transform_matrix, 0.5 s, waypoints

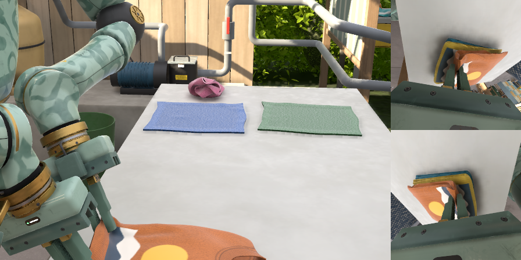R 358 -78 882, 36 25 -90, -88 -24 -42, 7. L 321 29 886, 49 -14 -86, 82 41 40, 7. Base. Camera 696 -551 1269, -35 88 -33, 93 37 0
right matrix: 0.318 -0.876 0.362 0.358 -0.939 -0.239 0.245 -0.078 -0.128 -0.418 -0.899 0.882; gripper: 0.007
left matrix: -0.299 0.819 0.489 0.321 0.901 0.412 -0.139 0.029 -0.315 0.399 -0.861 0.886; gripper: 0.007
base: 0.000 0.000 0.000

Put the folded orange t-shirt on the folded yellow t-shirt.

right matrix: 0.310 -0.876 0.370 0.352 -0.942 -0.231 0.244 -0.080 -0.128 -0.425 -0.896 0.879
left matrix: -0.296 0.822 0.487 0.315 0.902 0.408 -0.140 0.028 -0.314 0.398 -0.862 0.884; gripper: 0.004
